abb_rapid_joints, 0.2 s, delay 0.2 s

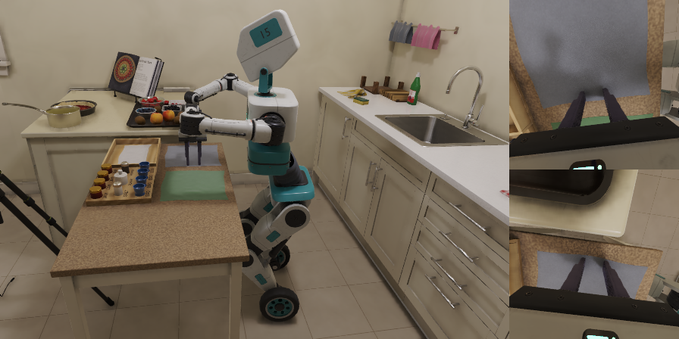R joints 101 56 -105 111 -86 82 -44, 429 -261 13, 0 0 -100, -99 -13 0, 43. L joints 96 9 -98 96 -85 82 4, 398 -25 13, 0 0 -100, -99 -13 0, 43. Torso joints 255. Base. Camera 179 1539 744, -5 -90 -44, -100 3 4
T_ROB_R: MoveAbsJ [101.2,56.2,-105.3,110.6,-86.2,82.2,-44.2], vmax, fine, tool0;
T_ROB_R: g_MoveTo 43.1;
T_ROB_L: MoveAbsJ [96.1,8.9,-98.0,95.8,-84.7,82.5,3.5], vmax, fine, tool0;
T_ROB_L: g_MoveTo 43.2;
Set_torso [255.1];
Set_base [0.0,0.0,0.0];

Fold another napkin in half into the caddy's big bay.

T_ROB_R: MoveAbsJ [101.0,56.1,-105.4,110.6,-86.4,82.0,-44.1], vmax, fine, tool0;
T_ROB_R: g_MoveTo 31.5;
T_ROB_L: MoveAbsJ [95.9,9.0,-98.2,95.6,-84.8,82.4,3.2], vmax, fine, tool0;
T_ROB_L: g_MoveTo 31.5;
